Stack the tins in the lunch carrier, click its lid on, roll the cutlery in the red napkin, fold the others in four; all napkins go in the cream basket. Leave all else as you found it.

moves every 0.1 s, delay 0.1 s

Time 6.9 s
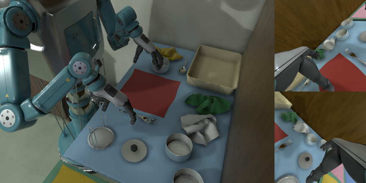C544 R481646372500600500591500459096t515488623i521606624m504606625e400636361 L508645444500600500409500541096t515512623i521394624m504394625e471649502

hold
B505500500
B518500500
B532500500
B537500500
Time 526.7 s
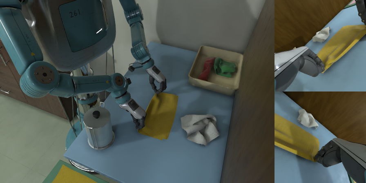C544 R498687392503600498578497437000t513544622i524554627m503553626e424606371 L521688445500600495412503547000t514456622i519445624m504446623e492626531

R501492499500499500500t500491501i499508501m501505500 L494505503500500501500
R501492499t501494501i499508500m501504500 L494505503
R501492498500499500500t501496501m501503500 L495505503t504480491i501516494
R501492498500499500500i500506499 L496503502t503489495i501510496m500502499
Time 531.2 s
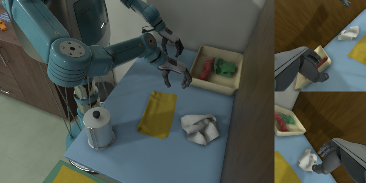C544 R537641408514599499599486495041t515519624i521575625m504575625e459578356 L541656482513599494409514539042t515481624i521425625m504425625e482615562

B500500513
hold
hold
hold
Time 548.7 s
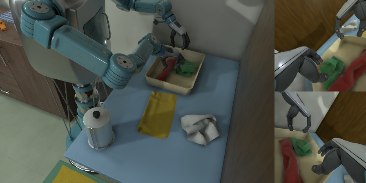C544 R540663467514597521597482517045t515517624i521577625m504577625e483609385 L555663508506599487419513557044t515483624i522423626m504423625e479627575

R486498473494488505500i500502500m500502500e496479474 L499498478501509500500t500503500i500497500m500497500
R486498474494488505500t501497500i500503500m500502500 L499499477502509500500
R486499475495489504500m500502500 L497500475502509500500t500503500i499497500m500498500
R488501478496490503500t500498500i500502500m500502500 L495500473501510499500m500498500
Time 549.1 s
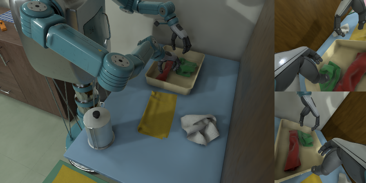C544 R534663455505599513593491536051t515514624i521579625m504580625e481600374 L555662498504599489427511567050t515486624i522421626m504420625e485629570

R489504480497491502500 L494501471501512499500t500502500i500498500
R489505482497491501500t500498500i500502500m500502500 L493502469501513499500t500502500i500498500m500498500
R489506482498491500500 L492502468501513499500
R489505483499492500500t500498500i500502500m500502500 L491502468501512499500t500502500i500498500m500498500
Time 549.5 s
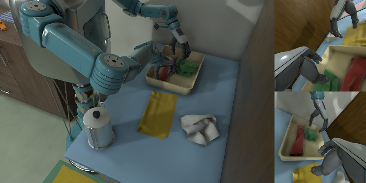C544 R528664446501600508587495549055t515512624i521581625m504582625e477596366 L552663486504599490440510579055t515488624i521418626m504418625e490630563

R489506483498492500500 L492502468502512499500
R489506483498491500500t500498500i500502500m500502500 L492502468502513499500t500502500i500498500m500498500
R489506483498491500500m500501500e492489488 L492502468501513498500
R490505482499492500500t500498500i500502500m500502500e493489490 L491502468501513498500t500502500i500498500m500498500
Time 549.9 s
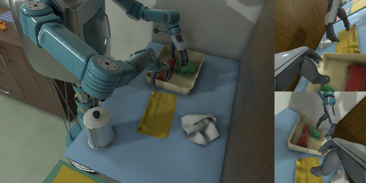C544 R524666439500600506580496560058t515510624i521583625m504584625e473594360 L549664472503600492456509589058t515490624i521417626m504417625e495631554

R489505483499492500500m500501500e493489490 L491502468501513499500
R489506483498491500500t500498500i500502500m500502500 L492502467501513499500t500502500i500498500m500498500
R489506483498491500500i500501500 L492502467501512499500
R489506483498492500500t500498500i500502500m500502500 L492501468501512499500t500502500m500498500
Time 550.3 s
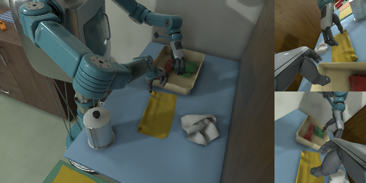C544 R519669431500600503572497570062t515509624i521585625m504585625e470589356 L545665458504600493474508596062t515492624i521415626m504415625e500632543

R489506483498492500500i500501500 L491502469502513499500m500499500
R490506484498491500500i500501500 L491503469502512499500i500499500m500499500
R491507486499491500500 L492506469501511499500
R493508490500491500500e503488502 L492509470501511499500
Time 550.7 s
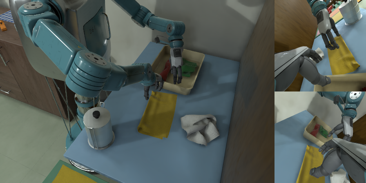C544 R514671424500600501562499578065t515507624i521587625m504587625e468584353 L541666445504600495492505600065t515493624i521414626m504413625e504630531

R494509494500491501500e508488506 L491512471501510499500
R497510496500491500500e509494508 L491514472500508499500
R500511498499492499500e498513499 L490517473500508500500
R499510497500491499500e483532489 L491515473501508500500
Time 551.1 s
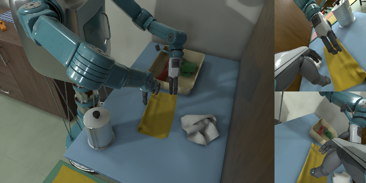C544 R512676420501600501550499587065t515507624i521587625m504587625e469582354 L537672431505600495509504600065t515493624i521413626m504413625e504629516

R496510495500490501500e482533490 L490516473501508500500
R496509495501490500500 L490516473501508499500
R498509498501491499500 L491515476501507499500e498490472
R499508499500493499500 L493512480501506500500e501488476
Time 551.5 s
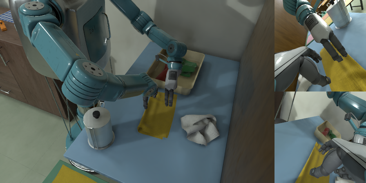C544 R511679419500600501539499592065t515507624i521587625m504587625e464591351 L533678420504600497519503598065t515493624i521413626m504413625e503627506

R499506499500495500500 L495509486500504500500e501490483
R499503499500497500500 L497506491500503500500e500493489
R499501500 L499502496
hold
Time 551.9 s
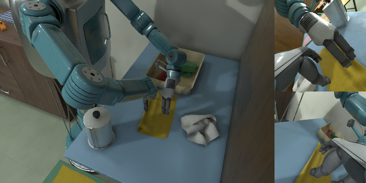C544 R511682419501600502532498595065t515507624i521587625m504587625e463595352 L531682414504600497526502597065t515493624i521413626m504413625e503622498

hold
R500501500 L500501500
R501503500 L500503500
R501505500500499500500 L500506500e502497499
R501507500 L500508499e502496498
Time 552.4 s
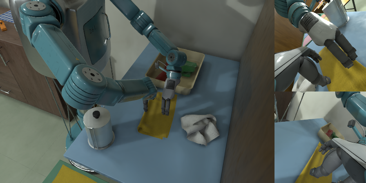C544 R511683419501600502531498595065t515507624i521587625m504587625e463596352 L531683414504600497526502596065t515493624i521413626m504413625e503622497

R501510500 L501509499e501496496
R501511500 L500510499500501501500e499497494
R501511499500499500500 L500511499e498497492
R501511500 L500511499e497497491
